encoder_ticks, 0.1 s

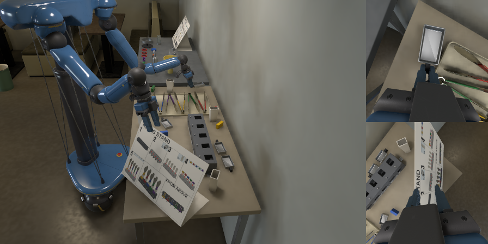R joints 12 53 78 -1 -109 -4, 723 -359 322, 36 -9 -93, -16 -99 3, 40. L joints 34 23 84 -1 -87 10, 545 537 67, 27 20 -94, 70 -71 5, 11. Torso joints 677. Base. Camera 1180 -1136 992, -31 75 -58, 91 41 4
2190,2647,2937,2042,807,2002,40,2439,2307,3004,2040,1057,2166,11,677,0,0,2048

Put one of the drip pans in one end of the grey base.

2189,2647,2937,2042,807,2002,40,2401,2239,3136,2060,1026,2202,0,677,0,0,2048
